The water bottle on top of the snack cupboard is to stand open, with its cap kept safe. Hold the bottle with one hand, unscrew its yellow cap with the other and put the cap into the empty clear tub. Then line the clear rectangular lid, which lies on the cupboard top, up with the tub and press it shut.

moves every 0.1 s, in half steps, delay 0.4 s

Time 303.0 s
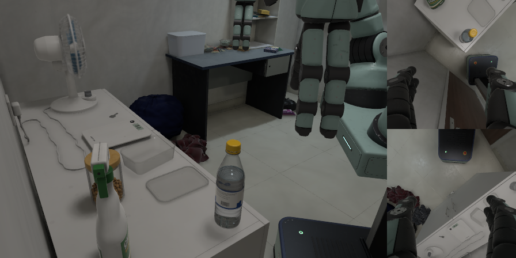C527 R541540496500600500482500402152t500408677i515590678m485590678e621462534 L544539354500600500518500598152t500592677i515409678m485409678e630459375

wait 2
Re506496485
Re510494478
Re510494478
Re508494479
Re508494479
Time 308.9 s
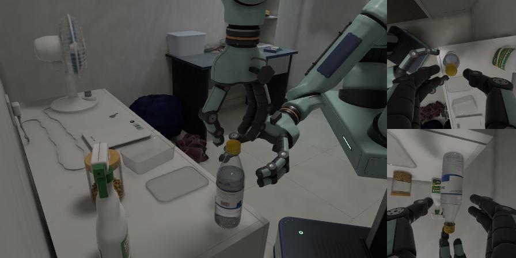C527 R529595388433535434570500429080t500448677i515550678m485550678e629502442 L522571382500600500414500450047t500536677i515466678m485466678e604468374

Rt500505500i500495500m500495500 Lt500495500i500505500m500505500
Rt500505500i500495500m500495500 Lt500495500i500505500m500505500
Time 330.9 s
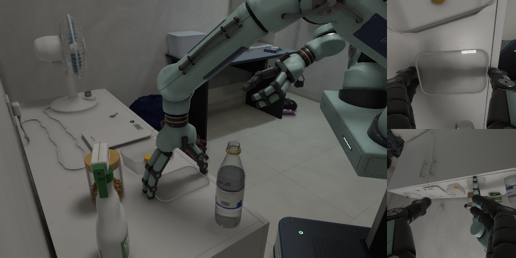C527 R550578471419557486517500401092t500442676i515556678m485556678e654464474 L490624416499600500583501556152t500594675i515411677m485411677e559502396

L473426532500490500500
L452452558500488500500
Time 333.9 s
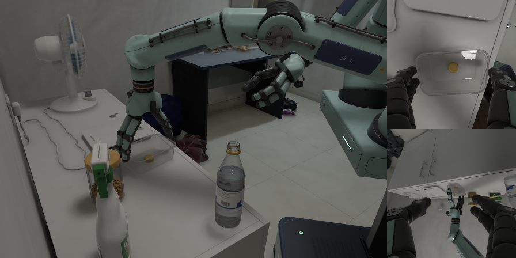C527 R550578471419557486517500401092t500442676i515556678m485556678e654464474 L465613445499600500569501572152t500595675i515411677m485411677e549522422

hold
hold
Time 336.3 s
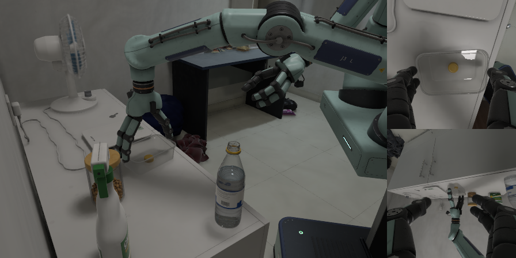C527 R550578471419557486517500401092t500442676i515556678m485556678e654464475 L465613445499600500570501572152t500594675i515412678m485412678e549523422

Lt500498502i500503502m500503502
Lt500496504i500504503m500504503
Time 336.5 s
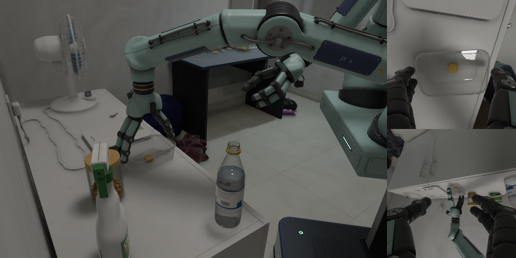C527 R550578471419557486517500401092t500442676i515556678m485556678e654464475 L465614445499600499569501572152t500608667i515399673m485400673e549523422

Lt500497503m500503502
hold
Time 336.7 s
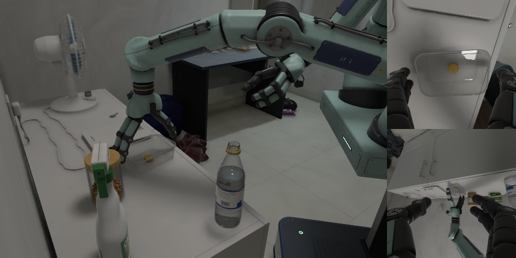C527 R550578471419557486517500401092t500442676i515556678m485556678e654464475 L465614445499600499569501572152t500611665i515397672m485397672e549523422

hold
L500486500t500499500
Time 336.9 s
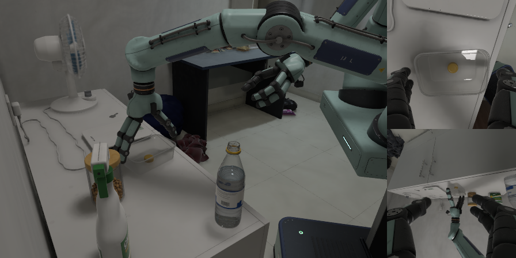C527 R550578471419557486517500401092t500442676i515556678m485556678e654464475 L465614445499600499569501572152t500608668i515400674m485400674e549522422

L500468500
L500446500
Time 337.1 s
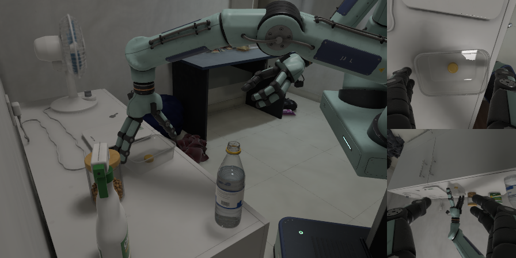C527 R550578471419557486517500401092t500442676i515556678m485556678e654464475 L465614445499600499569501572152t500607669i515401674m485401675e549522422

L504430499
L512420498
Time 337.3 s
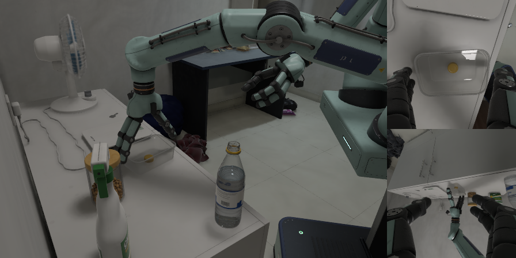C527 R550578471419557486517500401092t500442676i515556678m485556678e654464474 L465613445499600499569501572152t500606670i515401675m485401675e549522422

L520416496
L526420496
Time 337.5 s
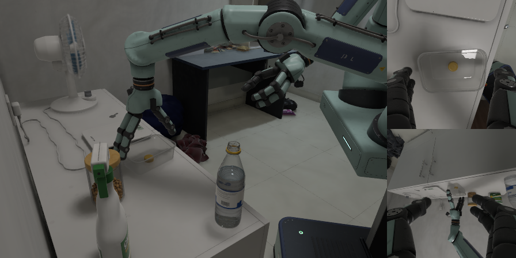C527 R550578471419557486517500401092t500442676i515556678m485556678e654464474 L465605445499600499569501572152t500605669i515401675m485401675e550520422

L528428495
L523446494
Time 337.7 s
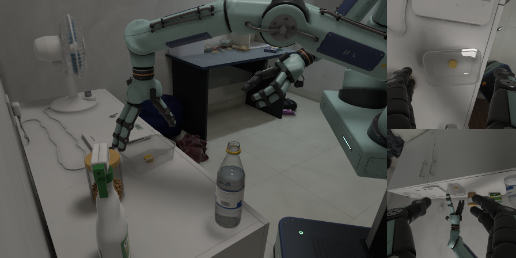C527 R550578471419557486517500401092t500442676i515556678m485556678e654464474 L466599445499600500570501572152t500606669i515401675m485401675e552515422

L516464497
L508482499
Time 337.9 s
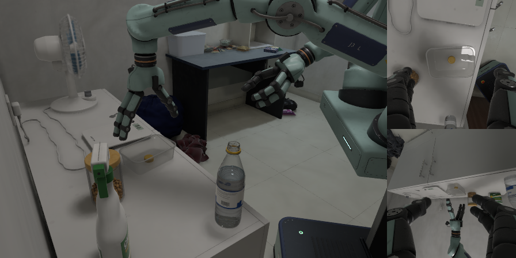C527 R550578471419557486517500401092t500442676i515556678m485556678e654464474 L469590444498600500570501572152t500606669i515401675m485401675e555508421

hold
hold
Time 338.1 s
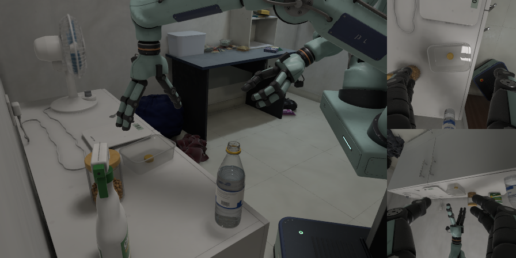C527 R550578471419557486517500401092t500442676i515556678m485556678e654464474 L472583444498600499569502572152t500606669i515401675m485401675e557503420

hold
hold
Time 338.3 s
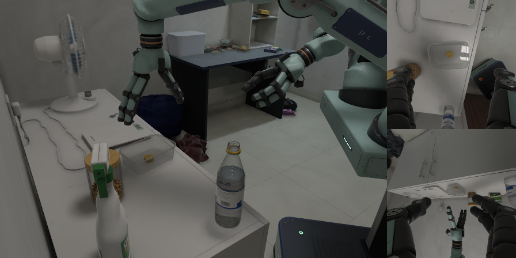C527 R550578471419557486517500401092t500442676i515556678m485556678e654464474 L473581444499600499570501572152t500606669i515401675m485401675e558501420

hold
hold
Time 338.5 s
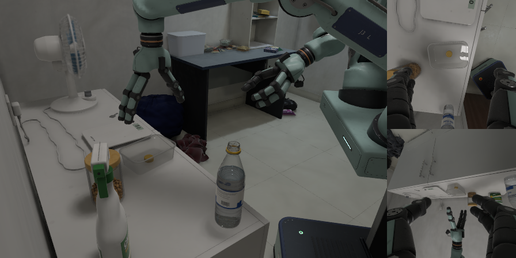C527 R550578471419557486517500401092t500442676i515556678m485556678e654464474 L473581444499600499570501572152t500606669i515401675m485401675e558501420

hold
hold
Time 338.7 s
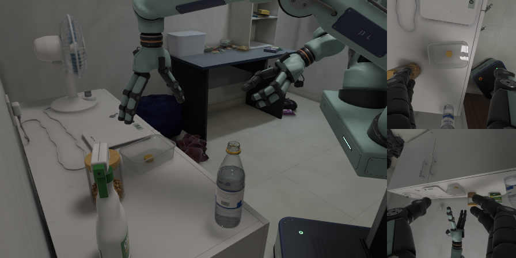C527 R550578471419557486517500401092t500442676i515556678m485556678e654464474 L473581444499600499570501572152t500606669i515401675m485401675e558501420

hold
hold
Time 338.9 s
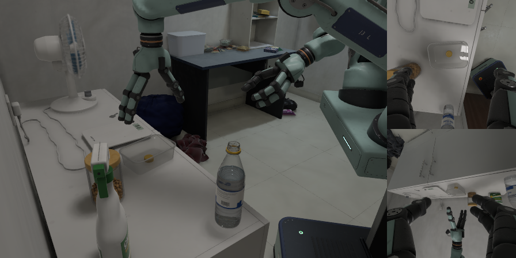C527 R550578471419557486517500401092t500442676i515556678m485556678e654464474 L473581444499600499569501572152t500606669i515401675m485401675e558501420

hold
hold
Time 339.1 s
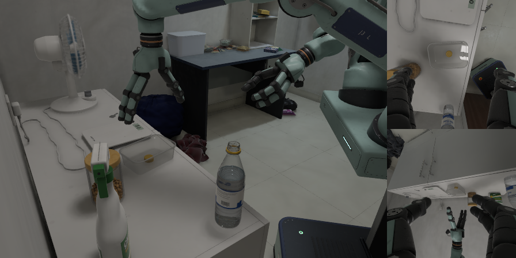C527 R550578471419557486517500401092t500442676i515556678m485556678e654464474 L473581444499600499569501572152t500606669i515401675m485401675e558501420

done
